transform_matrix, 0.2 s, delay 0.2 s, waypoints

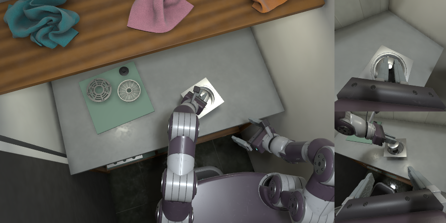R 307 -146 247, 56 39 -73, 58 -82 0, 94. L 518 -39 127, 51 -57 -64, -74 -67 0, 15. Base. Camera 162 193 1356, 24 -5 -97, -19 -98 0
right matrix: 0.597 0.579 0.555 0.307 0.424 -0.815 0.394 -0.146 0.681 0.000 -0.732 0.247; gripper: 0.094
left matrix: 0.430 -0.744 0.512 0.518 -0.478 -0.668 -0.569 -0.039 0.766 0.000 -0.643 0.127; gripper: 0.015
base: 0.000 0.000 0.000

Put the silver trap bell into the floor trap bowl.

right matrix: 0.596 0.579 0.556 0.307 0.424 -0.815 0.394 -0.146 0.682 0.001 -0.732 0.247
left matrix: 0.440 -0.736 0.514 0.521 -0.473 -0.677 -0.564 -0.050 0.763 0.005 -0.646 0.094; gripper: 0.000
